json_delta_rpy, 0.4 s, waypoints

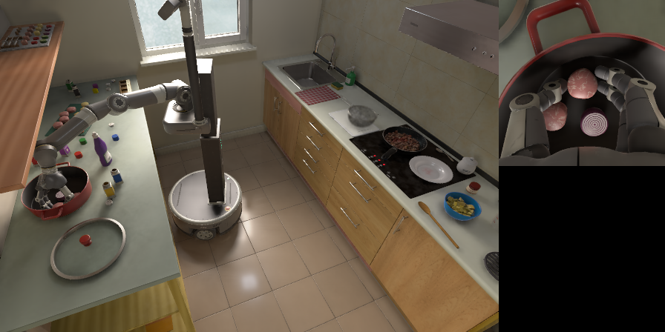R 586 670 30, 4 34 -94, 100 -10 1, 53, tips 0 -38 176, 30 31 177, 0 38 178, -30 100 174. Base. Camera -294 1589 1122, -3 -73 -68, -100 4 0

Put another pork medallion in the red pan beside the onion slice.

{"arm": {"position": {"x": 0.0, "y": -0.2, "z": -0.7}, "rotation": {"roll": 0.1, "pitch": 0.1, "yaw": 0.1}, "grip": 0.41, "thumb": {"thumb_x": 0.0, "thumb_y": -4.5, "thumb_z": 0.0}, "index": {"index_x": 0.0, "index_y": 10.0, "index_z": 1.1}, "middle": {"middle_x": 0.0, "middle_y": 4.7, "middle_z": 0.0}, "ring": {"ring_x": 0.0, "ring_y": 15.0, "ring_z": -9.5}}, "base": {"forward": 0.3, "left": 0.0, "turn_left": 0.1}}
